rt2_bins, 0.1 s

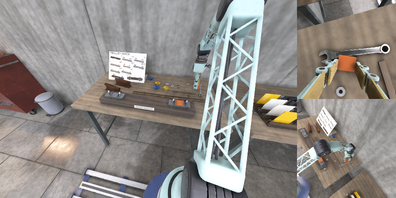R 695 -569 29, -10 -10 -99, -58 81 -3, 57. Base. Head -20 42. Camera 59 182 597, 70 -25 -66, -34 -94 0

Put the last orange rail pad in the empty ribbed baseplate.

0 128 128 128 128 128 128 186 128 128 128 128 128
